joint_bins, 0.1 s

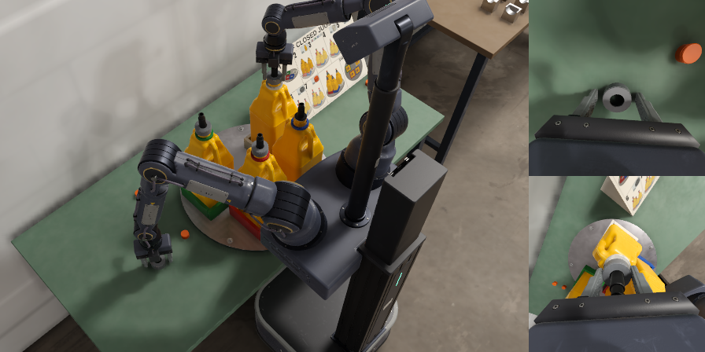R joints -4 24 16 97 -28 69 81, 451 -145 367, 0 0 -100, -77 -64 0, 49. L joints 27 60 -23 94 14 16 -82, 380 451 2, 0 0 -100, -53 -85 0, 69. Torso joints 573. Base. Camera -451 778 1620, 42 -41 -81, -70 -71 0

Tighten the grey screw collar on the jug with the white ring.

121 128 119 128 131 127 167 91 128 128 128 128 128 128 128 159 128 128 128 128
